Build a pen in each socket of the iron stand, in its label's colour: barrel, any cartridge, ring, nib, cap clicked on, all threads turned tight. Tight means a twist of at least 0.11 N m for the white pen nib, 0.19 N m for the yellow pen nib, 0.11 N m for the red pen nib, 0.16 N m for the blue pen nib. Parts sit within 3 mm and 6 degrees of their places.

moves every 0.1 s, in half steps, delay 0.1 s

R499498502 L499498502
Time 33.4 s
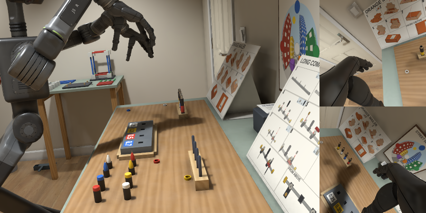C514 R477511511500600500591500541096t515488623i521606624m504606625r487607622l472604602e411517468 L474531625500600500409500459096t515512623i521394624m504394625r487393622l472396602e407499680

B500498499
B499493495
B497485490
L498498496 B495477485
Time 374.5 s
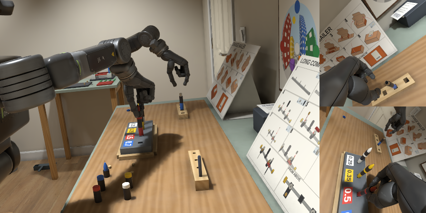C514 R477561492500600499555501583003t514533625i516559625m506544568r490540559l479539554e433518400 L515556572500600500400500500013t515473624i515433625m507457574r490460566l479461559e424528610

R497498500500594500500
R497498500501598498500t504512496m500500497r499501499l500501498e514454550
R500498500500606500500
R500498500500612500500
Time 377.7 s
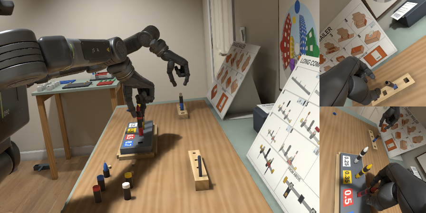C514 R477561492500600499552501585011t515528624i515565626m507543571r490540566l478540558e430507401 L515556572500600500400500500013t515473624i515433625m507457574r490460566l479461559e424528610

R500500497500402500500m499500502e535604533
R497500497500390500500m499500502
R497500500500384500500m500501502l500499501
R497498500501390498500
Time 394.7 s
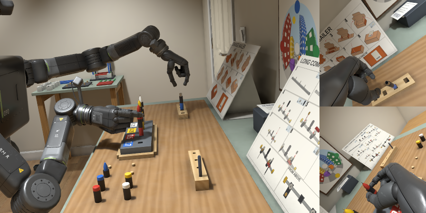C514 R476563491590518539540500408005t515533623i516562626m507545563r490542556l478542551e413593429 L515556572500600500400500500013t515473624i515433625m507457574r490460566l479461559e424528610

Rt500495500i499504500m500500502r500499504l500499501
Rt500496501m500499507r500499503l501498505
Ri500501500m500499505r500499507l500499504
Rm499499507l501499506
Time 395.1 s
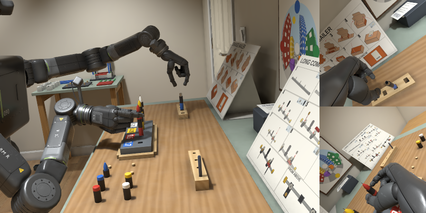C514 R476563491590518539539500408011t514529624i515565625m507544565r490541559l478540552e413593429 L515556572500600500400500500013t515473624i515433625m507457574r490460566l479461559e424528610

Rm499500505r500500503
Rm500500505r500500502l501499503
Rr500500502l500500502
R500498497500494500500t501499500i500501500r500500502
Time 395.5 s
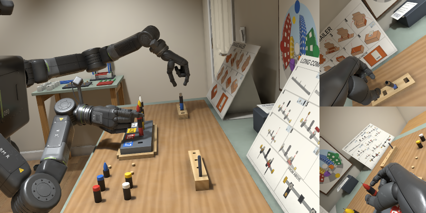C514 R476563491590518539540500408011t514528624i515565625m506543572r490540564l479539558e413593429 L515556572500600500400500500013t515473624i515433625m507457574r490460566l479461559e424528610

R504500495497468500500l500500501e472508452
R508500493496442502500r500500501
R506500492495430503500
R505498497495426503500e483436361
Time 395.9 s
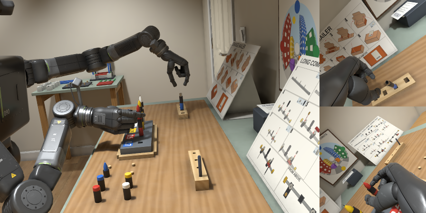C514 R477563492581520556557499418013t515527624i515566626m507543574r490540566l478539560e409593419 L515556572500600500400500500013t515473624i515433625m507457574r490460566l479461559e424528610

R506500502493424505500
R507500503493424505500
R507500503493424505500e503386397
R507496501496432505500e514380419
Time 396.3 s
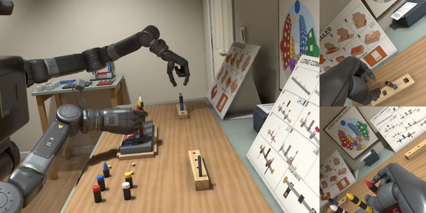C514 R477564493542525587590499457013t515527624i515566626m507543574r490540566l478539560e407579394 L515556572500600500400500500013t515473624i515433625m507457574r490460566l479461559e424528610

R507494495497458503500
R502494494
hold
hold
